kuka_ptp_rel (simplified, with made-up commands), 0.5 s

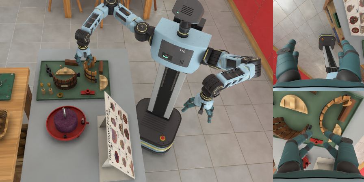R joints 70 116 -76 115 -84 82 44, 288 -524 184, 0 0 -100, -72 70 0, 28, tips 19 -22 131, 19 22 131, -19 22 131, -19 -22 131. L joints 140 37 -123 81 127 -98 125, 489 228 413, 0 0 -100, 0 -100 0, 112, tips 19 66 131, 19 -66 131, -19 -66 131, -19 66 131. Torso joints 736. Base. Camera 1286 122 1453, -59 -16 -79, -39 91 11

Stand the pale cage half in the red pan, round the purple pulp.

R: PTP_REL {A1 -0.41, A2 4.60, A3 -4.67, A4 0.05, A5 -0.08, A6 -4.79, A7 3.92}
R: GRIP(28.0)
L: PTP_REL {A1 -0.10, A2 -0.07, A3 -0.02, A4 -0.13, A5 -0.01, A6 0.02, A7 -0.07}
